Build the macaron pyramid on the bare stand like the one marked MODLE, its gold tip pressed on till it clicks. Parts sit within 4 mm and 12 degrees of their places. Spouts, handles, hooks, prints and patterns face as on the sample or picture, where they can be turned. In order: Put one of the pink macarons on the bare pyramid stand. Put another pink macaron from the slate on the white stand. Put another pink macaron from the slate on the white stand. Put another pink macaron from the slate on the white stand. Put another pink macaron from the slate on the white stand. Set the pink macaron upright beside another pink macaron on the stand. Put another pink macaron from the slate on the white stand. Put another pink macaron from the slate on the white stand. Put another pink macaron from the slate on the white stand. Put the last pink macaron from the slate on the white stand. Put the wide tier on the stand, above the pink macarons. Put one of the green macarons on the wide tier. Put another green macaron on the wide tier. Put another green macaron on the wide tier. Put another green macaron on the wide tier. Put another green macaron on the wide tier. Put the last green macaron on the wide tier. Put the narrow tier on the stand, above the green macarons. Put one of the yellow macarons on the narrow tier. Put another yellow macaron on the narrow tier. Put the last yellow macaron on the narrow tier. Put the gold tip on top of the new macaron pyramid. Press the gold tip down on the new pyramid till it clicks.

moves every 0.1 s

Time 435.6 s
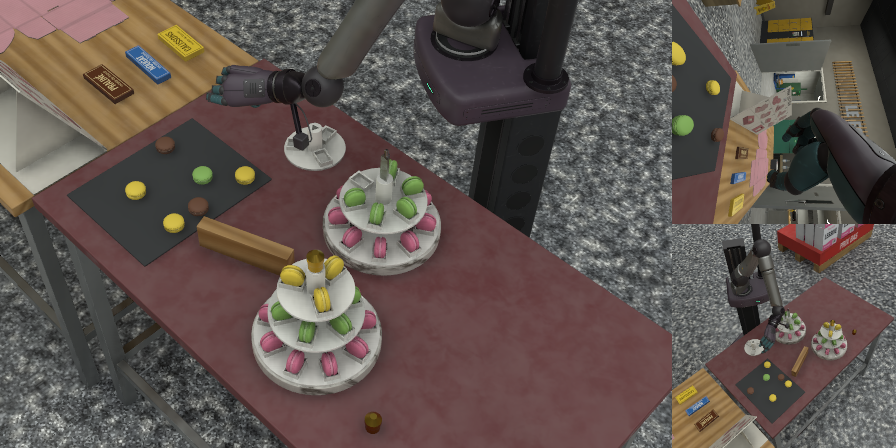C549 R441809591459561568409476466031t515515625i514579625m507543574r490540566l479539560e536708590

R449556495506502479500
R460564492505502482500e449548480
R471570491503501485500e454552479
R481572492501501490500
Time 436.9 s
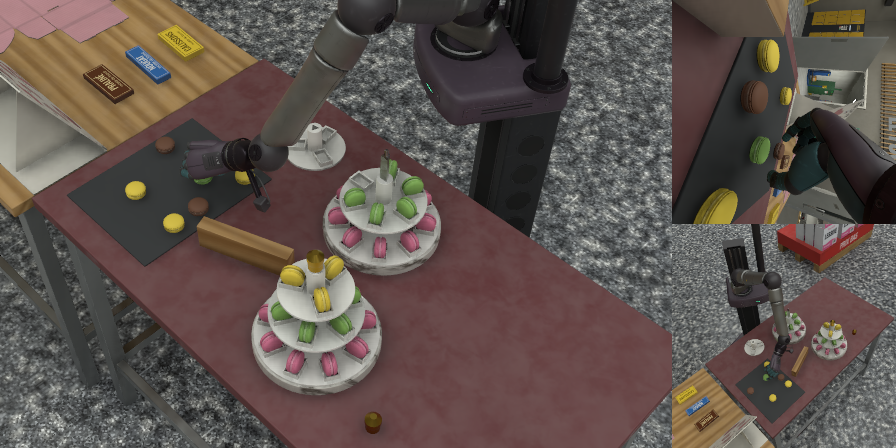C549 R427851587475564573405500468031t515515625i514579625m507543574r490540566l479539560e510741576

R501516501
R501522501e497521491
R500522501e497521492
R501515501
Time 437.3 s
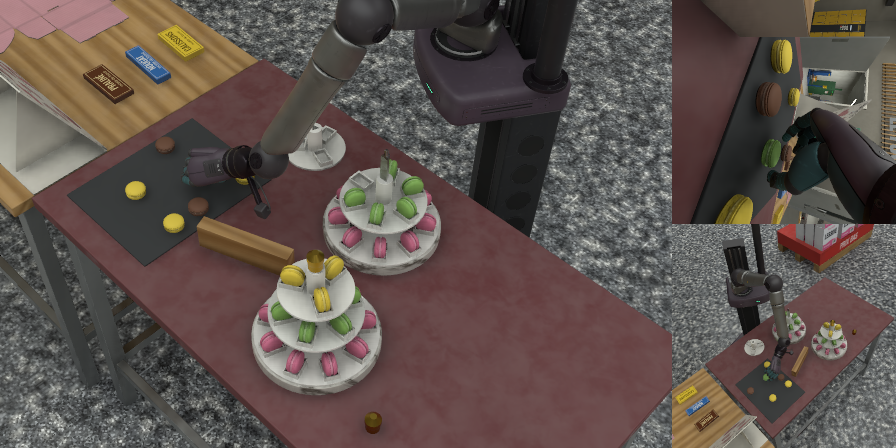C549 R427857587475564573405500468031t515515625i514579625m507543574r490540566l479539560e509746574

R501508501
hold
hold
hold
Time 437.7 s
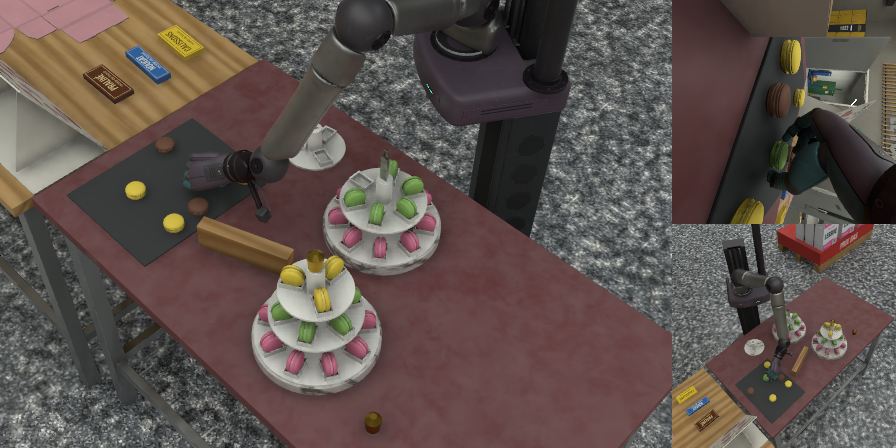C549 R427859587475564573405500468031t515515625i514579625m507543574r490540566l479539560e509748573

hold
R500499501t500505500i500495500
hold
R499499501t500505500i501495500
Rt500505500i501494500
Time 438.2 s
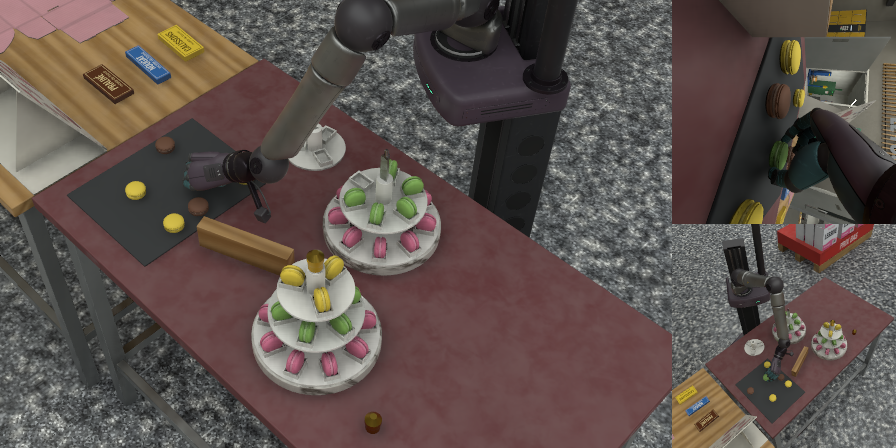C549 R426859587475564573405500468024t515519625i515574625m507543574r490540566l479539560e509748574

R500498501t500499500
R501496501t500503499i500497499m500500499
R502488501t501509498i501493498m500500498r500500498l500500498
R503478501t501515497i501490498m500500497r500500497l501500497
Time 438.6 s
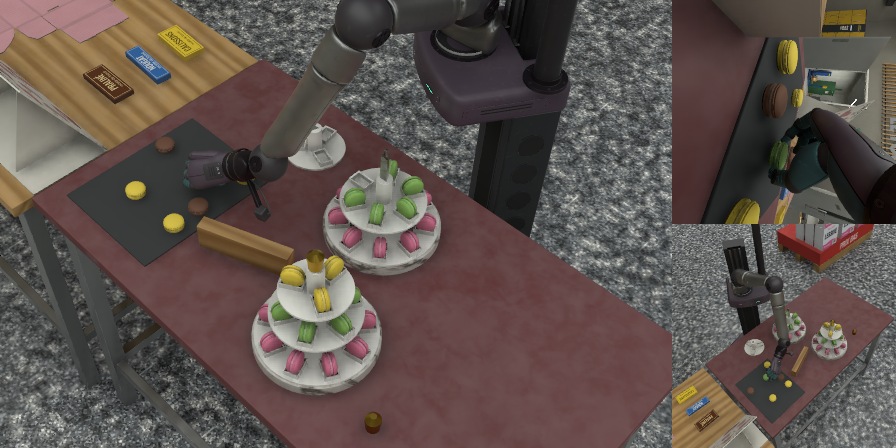C549 R426858587475564572405500468023t515520624i515572625m507543573r490540565l478539558e509747574

R506463500497502501500t501513498i501489498m500500497r500500497
R511453499493505502500i501488498m500500497r500500497l501501497
R518451497487508503500m500500497r500500497
R524456496483510504500m500500497r500500497l500500498
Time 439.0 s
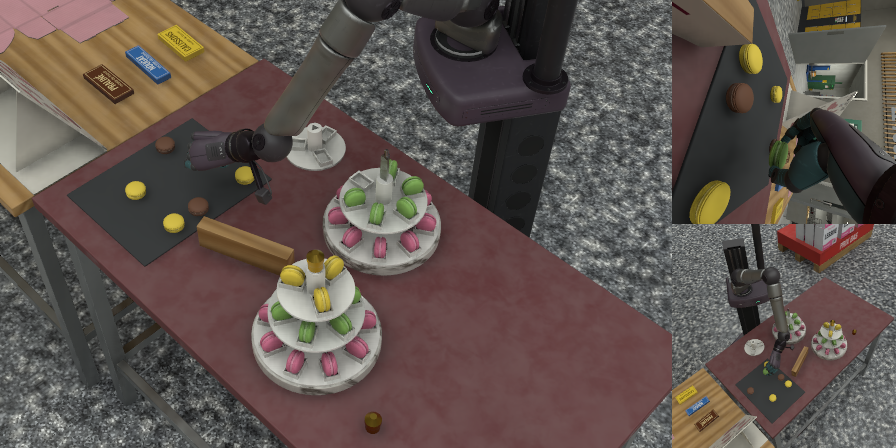C549 R430844586478570568404495473022t515521624i515572625m507543569r490540561l479540555e513735578

R530464495480512504500m500500497r500500497l500500498e525458514
R534471495479512505500
R537477494478512506500m500500497r500501497l500501498
R539481494478512506500
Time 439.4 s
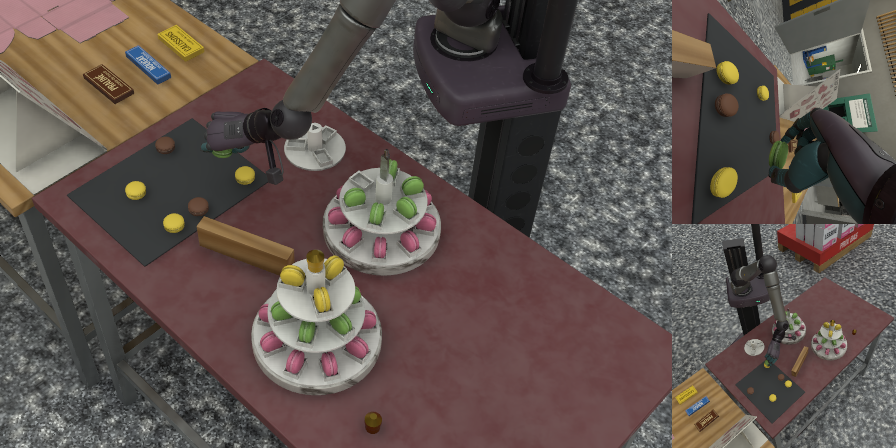C549 R441836584481583552402486488022t515521624i515572625m507543566r491540558l479541553e521722582

R541484494478512506500
R544486493479512506500m500501498r499501499l500501499
R546488493479512506500
R548490492478511507500
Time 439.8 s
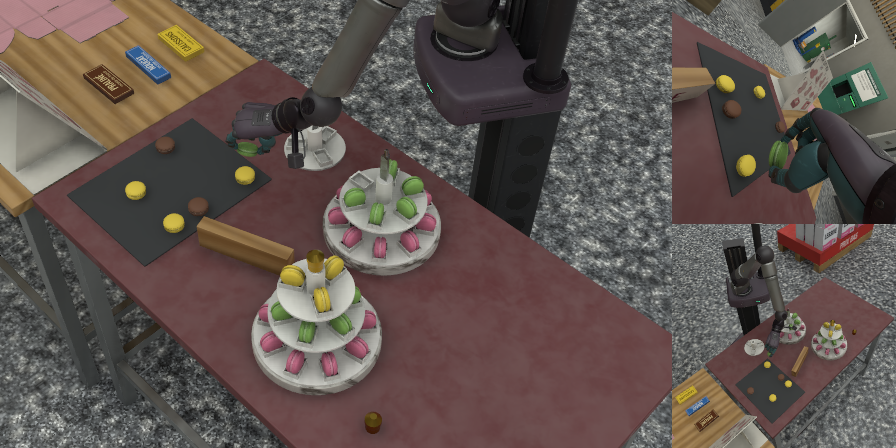C549 R453832581482592536402479503022t515521624i515572625m507544564r490541557l478542552e530714586

R549491492478511506500m500501499r500502499
R550493491478511506500
R550494491478511505500e530484508
R550495491477511505500
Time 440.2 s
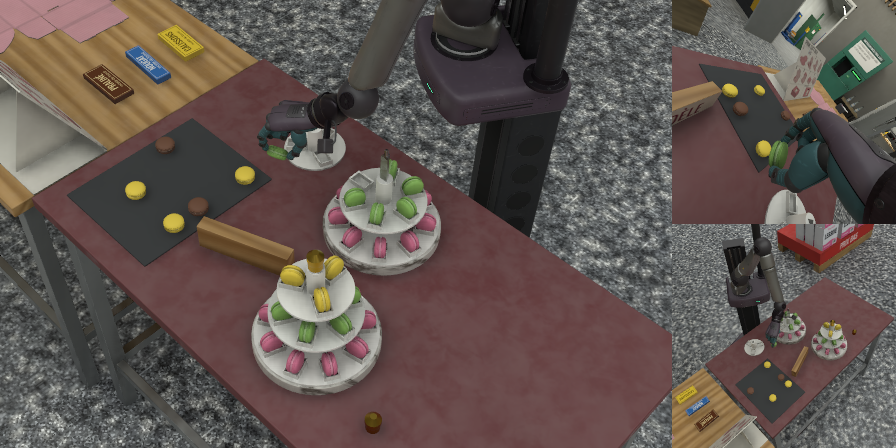C549 R470830577478597512405476522023t515521624i515572625m507545563r490543556l478542551e540708589

R550496492477511505500
R549497492477511505500
R548498493477512504500
R546499493477512504500
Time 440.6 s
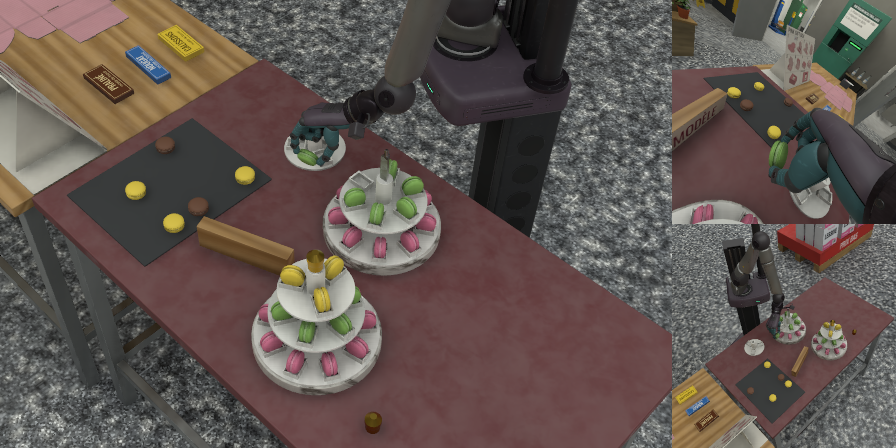C549 R486829574474596490410479539023t515521624i515572625m507545563r490543556l478542551e548704592

R545499493477512504500
R543500493478511504500
R541501493478511504500
R539501494478512504500
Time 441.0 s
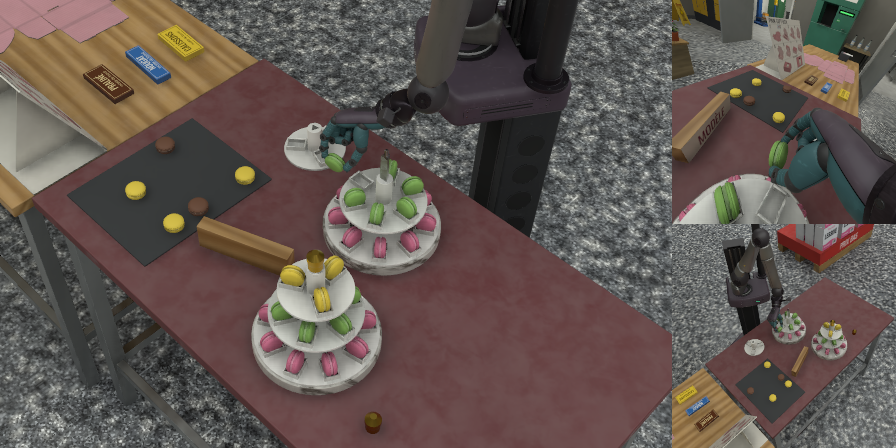C549 R499829570467590471417487554023t515521624i515572625m507545563r490543556l478542551e554703592

R536501495478512504500
R533502496479512505500
R527502497482511505500
R521502497486509504500
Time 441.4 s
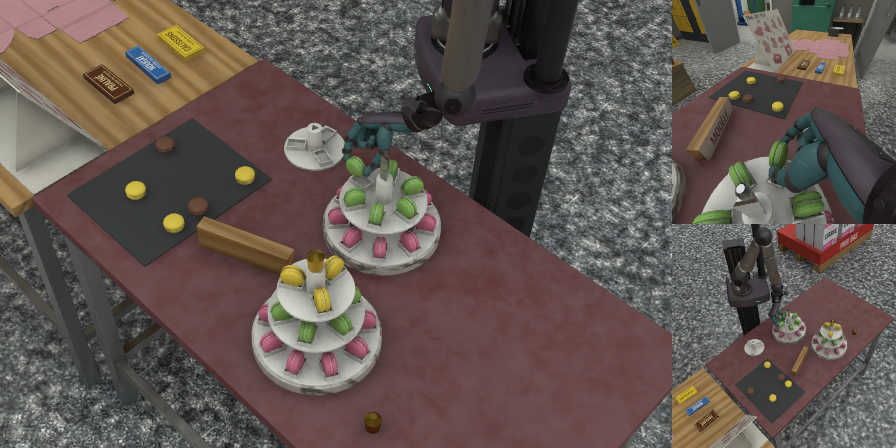C549 R509829569459580457425497566023t515521624i515572625m507545563r490543556l478542551e559704589

R512501498491506502500
R506500500
hold
hold
hold
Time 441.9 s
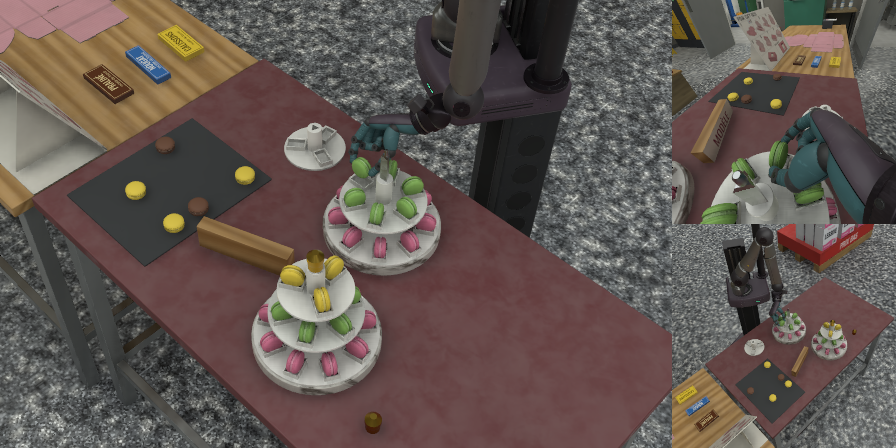C549 R511829568456577454428500569023t515521624i515572625m507545563r490543556l478542551e560705588

R501505500500499500500e504506491
R501511500e504511484
R500515500e503514480
R500514501
